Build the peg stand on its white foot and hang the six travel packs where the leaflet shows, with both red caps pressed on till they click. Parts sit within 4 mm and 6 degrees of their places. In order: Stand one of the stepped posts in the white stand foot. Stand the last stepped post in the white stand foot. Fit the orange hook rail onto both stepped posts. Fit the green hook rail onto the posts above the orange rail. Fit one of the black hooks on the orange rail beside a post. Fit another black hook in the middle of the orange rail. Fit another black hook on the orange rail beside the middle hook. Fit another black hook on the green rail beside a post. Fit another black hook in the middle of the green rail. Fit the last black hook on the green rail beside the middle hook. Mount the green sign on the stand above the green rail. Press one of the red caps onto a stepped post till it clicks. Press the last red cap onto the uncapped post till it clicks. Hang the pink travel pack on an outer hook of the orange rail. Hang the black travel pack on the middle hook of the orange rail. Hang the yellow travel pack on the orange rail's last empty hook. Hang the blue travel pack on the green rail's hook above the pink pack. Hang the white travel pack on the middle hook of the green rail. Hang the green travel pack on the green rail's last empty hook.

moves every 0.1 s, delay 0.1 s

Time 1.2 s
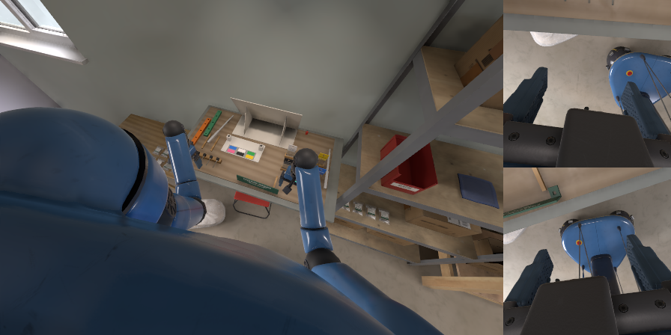C559 R545682330500600500590500456094e552647254 L425688367500600500590500456094e450649294 E527559

hold
R507498496501501500500 L506494502502498499500
R519496489503503500500 L515485505505496499500
R531493481506504499500 L525475508508494498500
R540491475507505499500 L533467511511492497500
R545491473507506498500 L536464512512490496500
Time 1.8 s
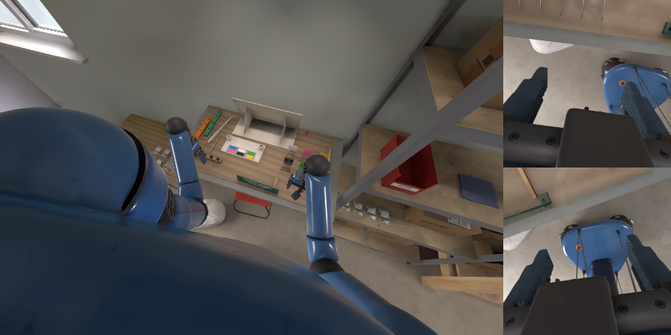C559 R555680324501600506588502452094e555649248 L433681370502600509593502463094e452650292 E527559

R546491473508507498500 L536463513512490496500
R545491473508507497500 L536463514513490496500
R545490473507507496500 L536464514513490496500
R546490473506507495500 L535464514512491496500
R547490473506507494500 L534464514512491497500
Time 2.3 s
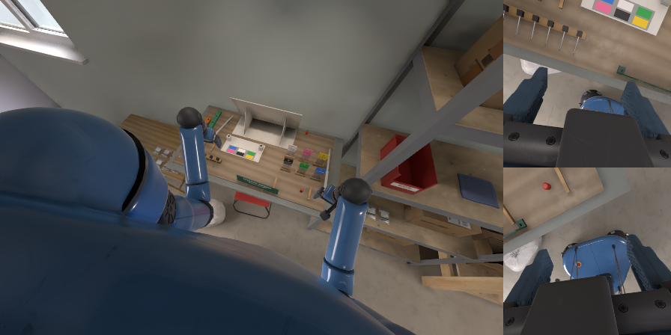C559 R580675310507598521581507442094e558653230 L453660378504594534598502482094e456650292 E527559

R547490473506507494500 L530468512511492497500
R547490472505507493500 L523475508508494497500
R547490472505507493500 L514485505505496498500
R547490472505507492500 L505494502
R547490473504507492500
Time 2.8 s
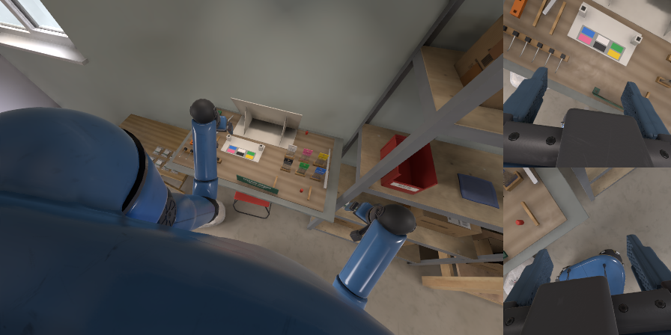C559 R606669295520593530573505432094e556654220 L465647383503588548600500494094e460649296 E527559

R546490473503507492500
R541491476502506492500
R533493481502505493500
R521496488501504496500
L500500500
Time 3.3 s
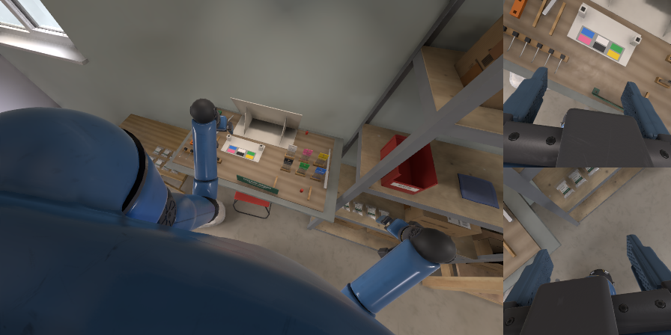C559 R627665282535588532566501425094e555654219 L465647383503588548600500494094e460649296 E527559

hold
hold
hold
R501501500 L500501500
R501505500e500505500 L500505500e500505500
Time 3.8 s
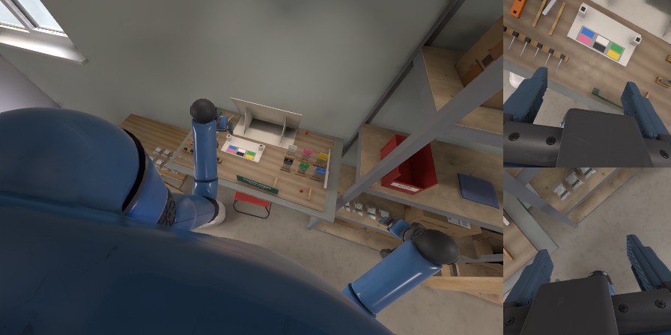C559 R628665282536588531565500424094e555654219 L465647383503588548600500494094e460649296 E527559

R500510500e500511500 L500510500e500511500
R500514500e500516500 L500514500e500516501
R500518500e499519500 L500518500e500519500
R500522500e498520498 L500523500e500521498
R500525500e497520497 L500525500e500521496
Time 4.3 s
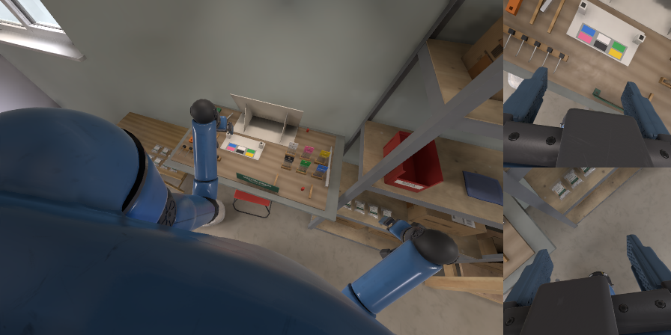C559 R628665282536588531565500424094e555653219 L465648383503588548600500494094e460648296 E527559

R500522499e498519498 L500522500e500520498
R500519499e499520499 L500519499e500520500
R500519500e500520500 L500519499e500520500
R500520500e499520499 L500520500e500520500
R500519500e500520500 L500519501e500520501
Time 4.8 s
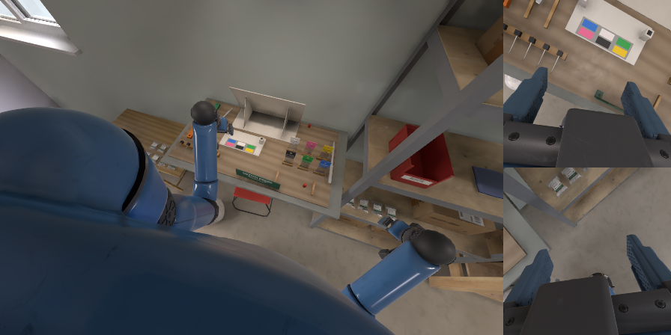C559 R628666282536588531565500424094e554653218 L465649383503588548600500494094e460649294 E527559

R500520500e500520500 L500520500e500520500
R500519500e500520500 L500519500e500520500
R500519500e500520500 L500518500e500520501
R500520500e500520500 L500519500e500520500
R500519500e500520500 L500519499e500520500
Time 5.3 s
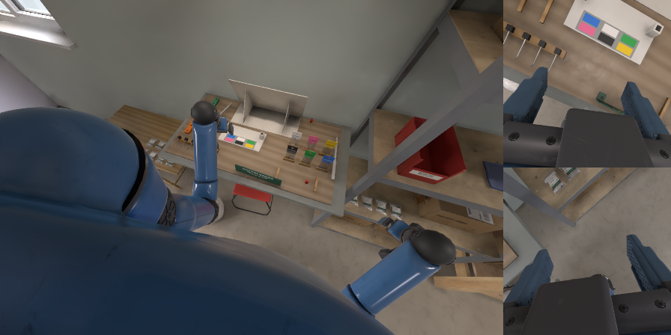C559 R628666282536588531565500424094e554653218 L465649383503588548600500494094e460649295 E527559

R500519500e499520499 L500520499e500520500
R500519500e500520500 L500519500e500520500
R500519500e500520500 L500519500e500520501
R500519500e500520500 L500519500e500520501
R500520500e499520499 L500520500e500520500
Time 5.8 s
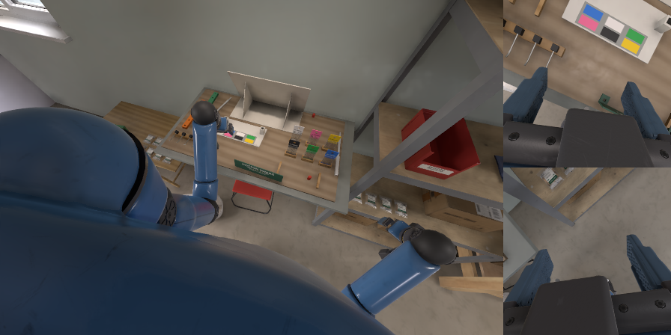C559 R628666282536588531565500424094e554653218 L465649383503588548600500494094e460649295 E527559

R500519500e499520499 L500519500e500520500
R500519500e500520500 L500519500e500520500
R500520500e499520499 L500520500e500520500
R500520500e499520499 L500520500e500520500
R500517500e500520500 L500518500e500520501
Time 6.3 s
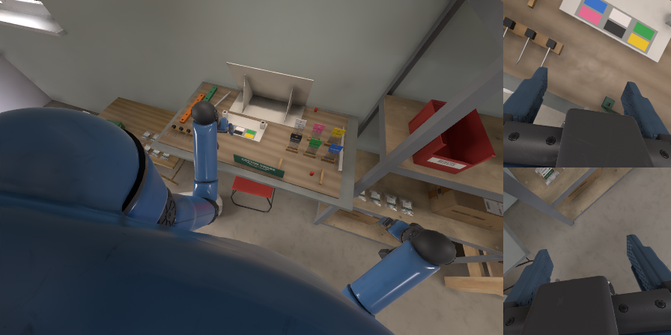C559 R628666282536588531565500424094e554653218 L466649383503588548600500494094e460649295 E527559

R500514500e502520502 L500514500e500519504
R500509500e502516502 L500509500e500514504
R500504500e501508501 Le500507502
hold
hold
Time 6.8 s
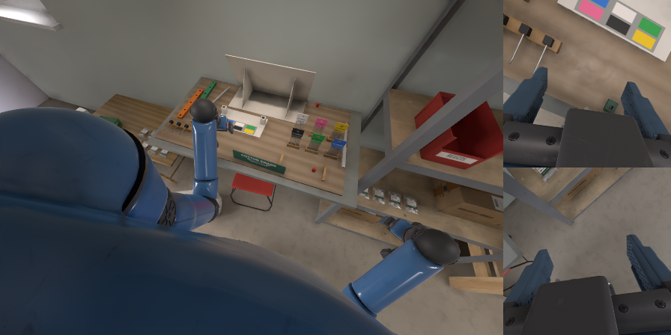C559 R628664282536588531565500424094e555654219 L466647383503588548600500494094e460649296 E527559

L499501499
hold
hold
B503502501
B508506504
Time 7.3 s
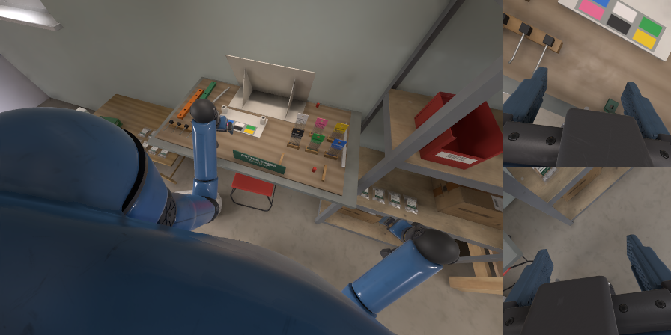C559 R628664282536588531565500424094e555654219 L465647383503588548600500494094e460649296 E527559

L500501501 B516512508
B523518511
B528523513
B532526515
R499500500 B535528517
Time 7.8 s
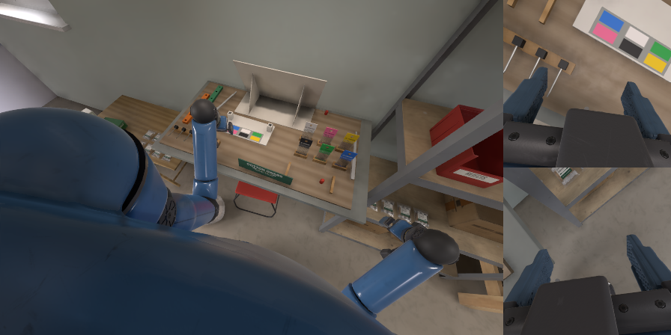C559 R628664282536588531565500424094e555654216 L465647383503588548600500494094e461649294 E527559

B536529517
B535528517
B533526516
B528523514
B523519511
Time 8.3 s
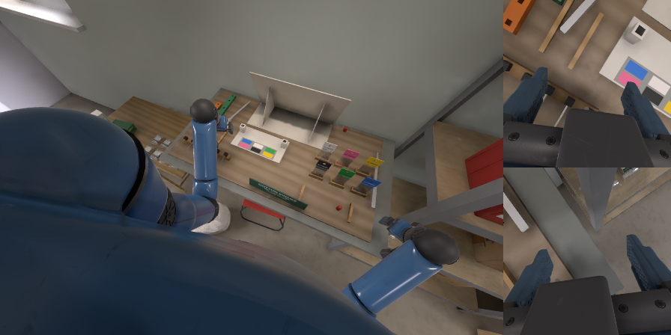C560 R628665282536588531565500424094e555654216 L465647383503588548600500494094e461649293 E527559

B517513508
B510507505
hold
hold
hold
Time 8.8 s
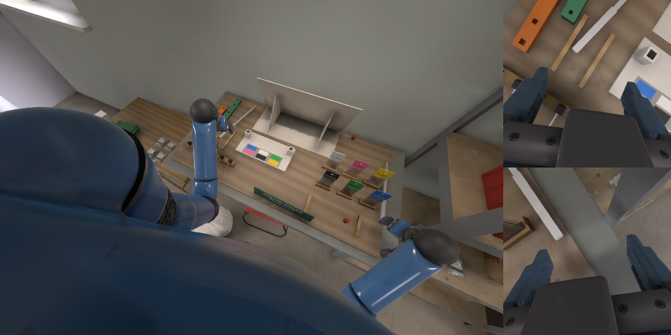C560 R628665282536588531565500424094e555654219 L465647383503588548600500494094e460649295 E527559

hold
hold
L503503509497503501494
L507505516495507502484
L510507523492510503500
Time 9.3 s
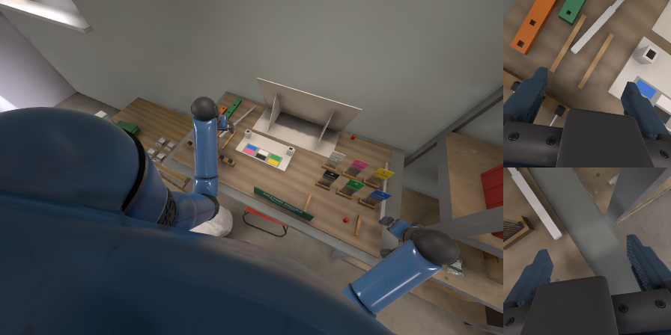C559 R628664282536588531565500424094e555654219 L466648385504589545600501491094e461649297 E527559

L511508528491511504477
L512509531490512504500
L512510532490513504490
L512509531490513504500
L512508531490513504490
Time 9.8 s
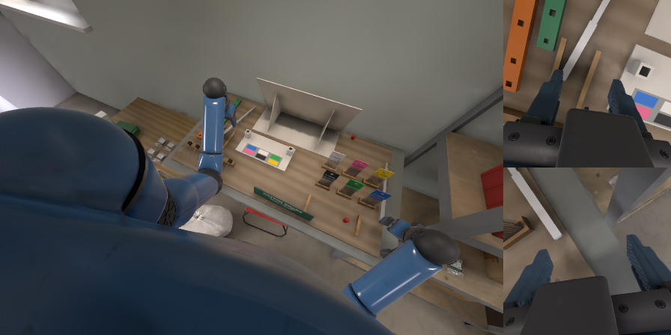C559 R628664282536588531565500424094e555654219 L472653401505596527595504468058e463640316 E527559

L511508531490513504500
L511508531490513503491
L511508531491512503500
L510507529492511504495
L508506523493510503500
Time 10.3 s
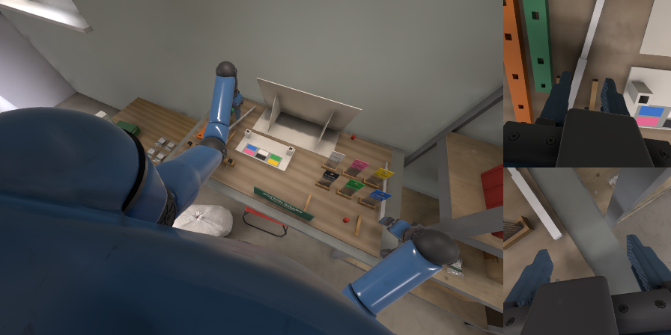C559 R628664282536588531565500424094e555654219 L478658418503600506584501446035e467622336 E527559

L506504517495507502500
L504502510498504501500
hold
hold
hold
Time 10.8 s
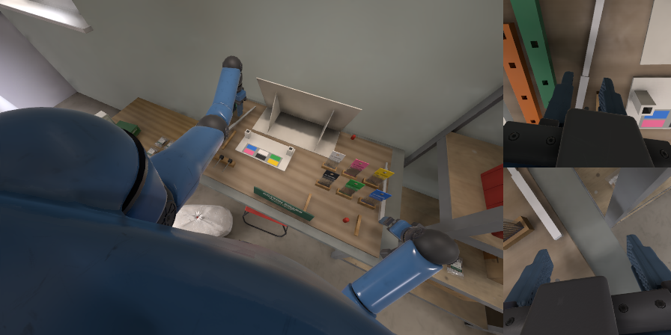C559 R628665282536588531565500424094e555654219 L481660425500600499579500439034e470607346 E527559

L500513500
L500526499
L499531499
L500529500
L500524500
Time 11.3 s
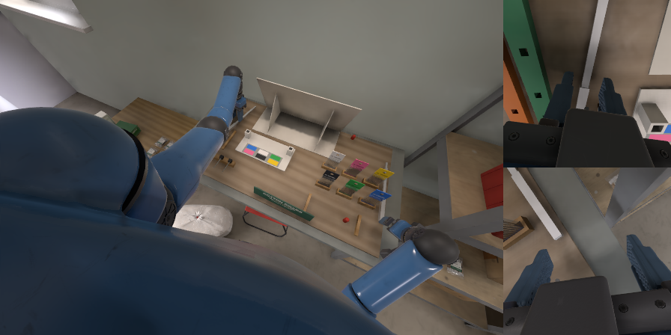C559 R628665282536588531565500424094e555654219 L480670425500600500579500439034e470608345 E527559

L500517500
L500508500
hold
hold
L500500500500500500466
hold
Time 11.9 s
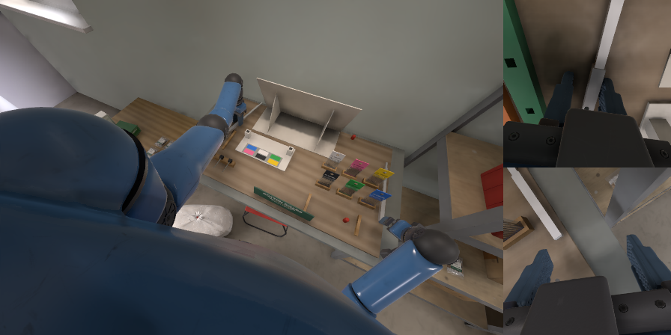C559 R628665282536588531565500424094e555654219 L481677425500600500579500439034e470606346 E527559

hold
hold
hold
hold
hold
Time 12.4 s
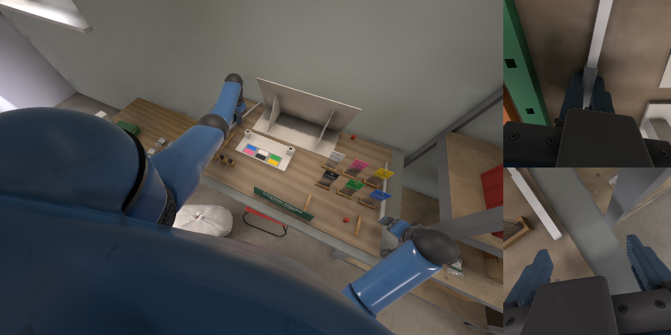C559 R628665282536588531565500424094e555654219 L481677425500600500579500439013e470606346 E527559

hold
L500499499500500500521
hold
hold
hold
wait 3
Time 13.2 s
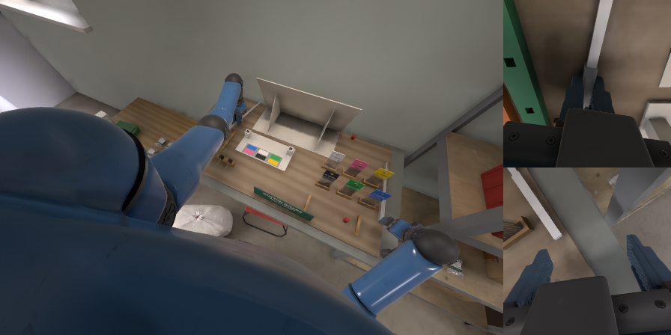C559 R628665282536588531565500424094e555654219 L481677424500600500579500439013e470607346 E527559

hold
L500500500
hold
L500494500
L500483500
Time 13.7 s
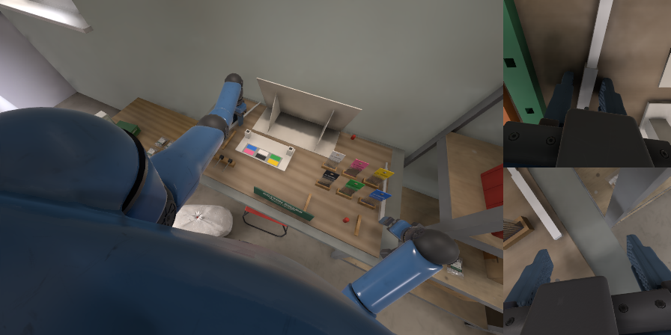C559 R628665282536588531565500424094e555654219 L481676425500600500579500439034e470606346 E527559

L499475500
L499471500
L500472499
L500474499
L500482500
